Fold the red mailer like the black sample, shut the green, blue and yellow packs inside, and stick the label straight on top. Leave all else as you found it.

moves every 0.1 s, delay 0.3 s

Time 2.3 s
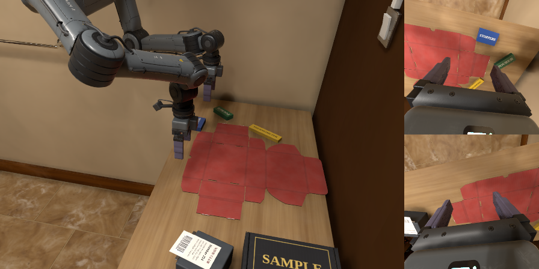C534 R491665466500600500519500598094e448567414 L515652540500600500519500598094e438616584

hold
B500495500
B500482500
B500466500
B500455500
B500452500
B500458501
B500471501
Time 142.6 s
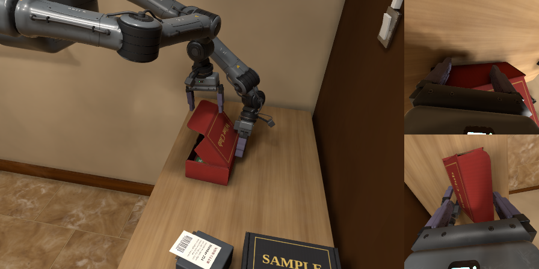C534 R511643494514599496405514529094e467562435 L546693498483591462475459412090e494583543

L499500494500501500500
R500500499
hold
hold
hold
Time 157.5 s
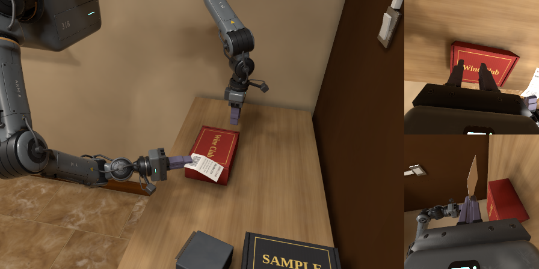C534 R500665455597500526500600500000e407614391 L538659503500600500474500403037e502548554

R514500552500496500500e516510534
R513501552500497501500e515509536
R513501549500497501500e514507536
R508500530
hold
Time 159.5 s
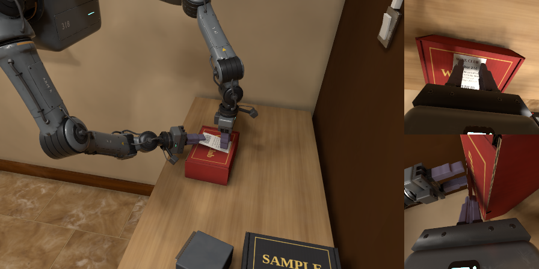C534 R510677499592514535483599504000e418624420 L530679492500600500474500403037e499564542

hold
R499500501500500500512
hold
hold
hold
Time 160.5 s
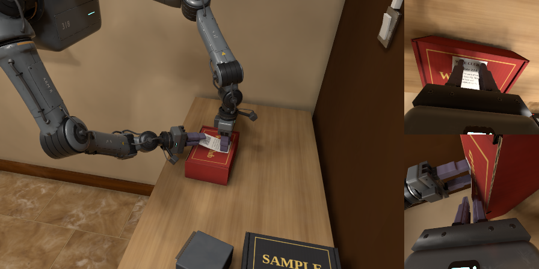C534 R510677499593514535483599504012e418624420 L530682492500600500474500403037e498565541

R481497504
R477496506
R478495506e493501495 L499505501
R473491507 L499498501
R469486508 L497491501
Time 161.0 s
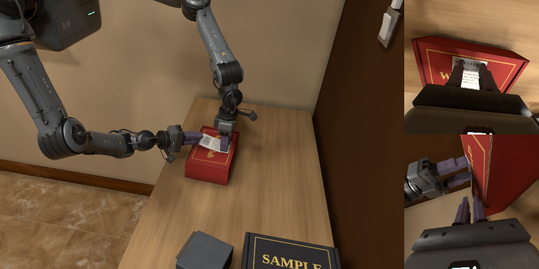C534 R506676500592514535483599504012e416625419 L530682492500600500474500403037e498565541

R467484510 L487489503
R471485509 L479494507
R482491506 L479502507
L485508505
L493511502
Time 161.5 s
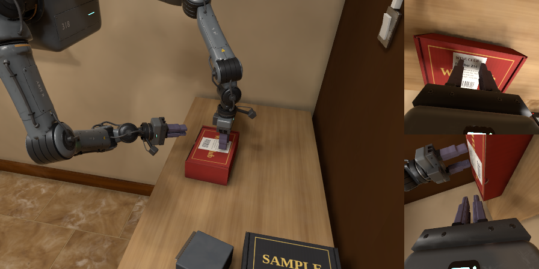C534 R491670504592514535483598504012e410626416 L527679493500600500474500403037e499563544

R501500500 L499510500
L500499500e500495499
L497491500
L488489503
R500500500 L479493507e503499515
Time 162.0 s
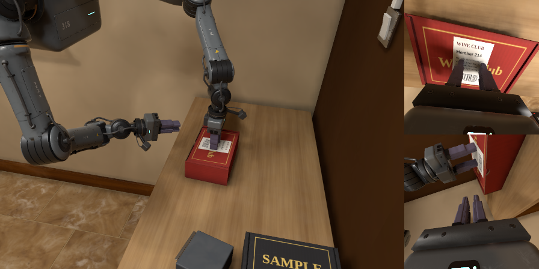C534 R486668505593514535483599504012e408626416 L521682495500600500474500403037e500564548

L479502507e500509517
L484509504
L492512502
L498512501
hold
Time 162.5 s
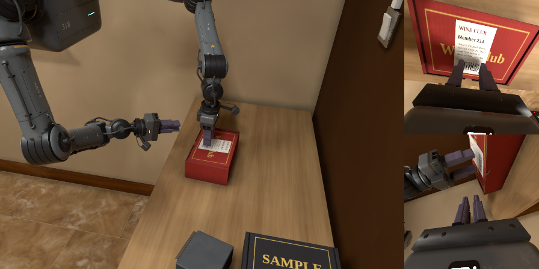C534 R486668505592514535483599504012e408626415 L514679497500600500474500403037e501563553

hold
L500504500
hold
R499499499500499500540 L500501500500500500540
R496496496500499500540 L501485502500499500540
R494493492500500500540 L503468506500496501540
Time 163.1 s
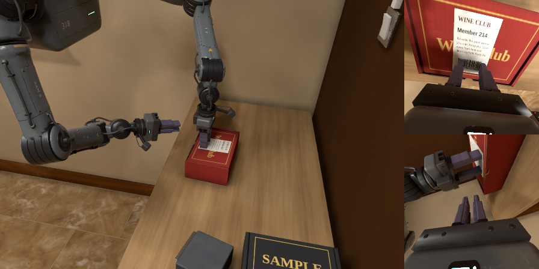C534 R486668505593514535483599504012e408626416 L511682497500600500474500403037e500565553

R493491491500500500540 L509466516500489500540
R493491491500500500540e500496487 L512475527500482500528
R492491490500500500540 L513482532500479501500
R493491490500500500530 L514485533500478501500
R493491490 L515485532500478500500
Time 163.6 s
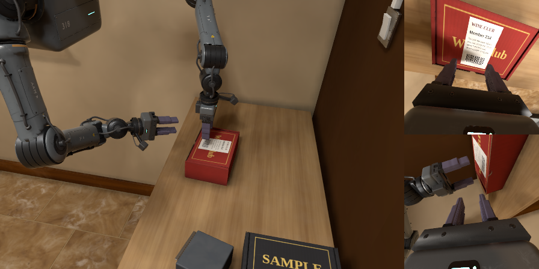C534 R484664502592514536483599504043e407625411 L514671503500600500486500401073e501559560

R493491491 L515485533500478500500e496489529
R493491491 L514486533500478500500
R493492491 L513487531501480500500
R495495495 L508492518501488500500
L503497505500496500500
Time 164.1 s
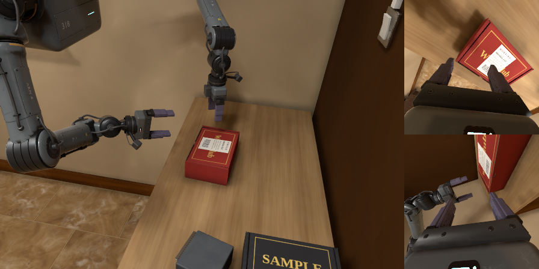C534 R480659496592514536483598504080e406623404 L521662521500600500528500404080e499554578

L500500500
hold
hold
hold
hold
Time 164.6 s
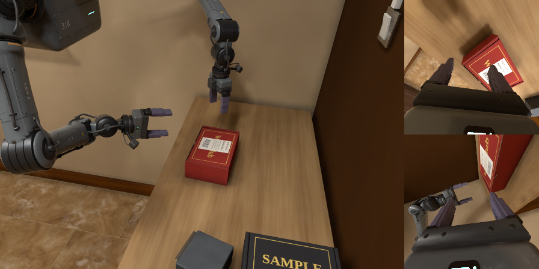C534 R478657494592514536483598504080e404621401 L524659528500600500543500410080e497552586

hold
hold
hold
hold
hold
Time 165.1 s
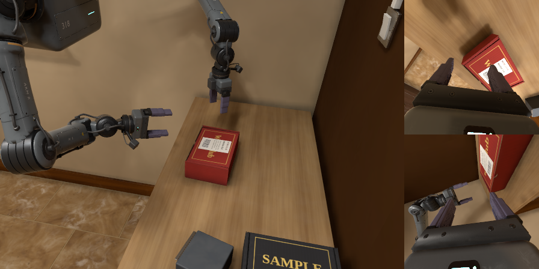C534 R478658495592514536483598504080e404621402 L524659528500600500542500409080e497552585

done
